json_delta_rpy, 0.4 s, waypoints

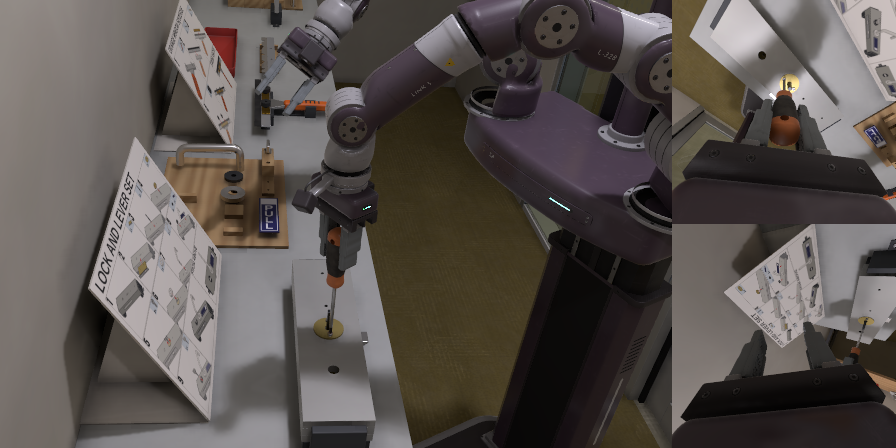R 430 -371 339, 72 20 -66, -65 53 -55, 52. L 489 -32 245, -1 0 -100, 18 -98 -1, 33. Base. Camera 971 681 879, -46 -69 -56, -86 50 8

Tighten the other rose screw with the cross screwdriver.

{"right": {"position": {"x": 0.1, "y": 0.1, "z": 0.1}}, "left": {"position": {"x": -0.2, "y": 0.5, "z": 3.8}, "rotation": {"roll": 0.1, "pitch": 0.1, "yaw": 36.1}, "grip": 0.25}}
